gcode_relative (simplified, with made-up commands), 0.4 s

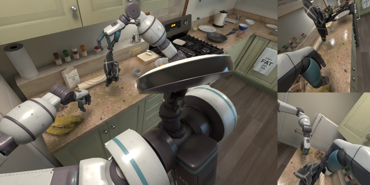R 697 -87 1342, 4 18 -98, 21 96 18, 0, tips 14 67 146, 29 52 151, 5 107 154. L 601 175 1058, 1 0 -100, -71 71 -1, 38, tips 21 -29 153, 30 -87 155, 6 -87 154. Base. Camera -66 287 1796, 55 -45 -71, -60 -80 4

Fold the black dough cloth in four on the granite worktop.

T2 G91 G1 X0.0 Y0.0 Z0.0 A0.0 B0.0 C0.0 S37.6
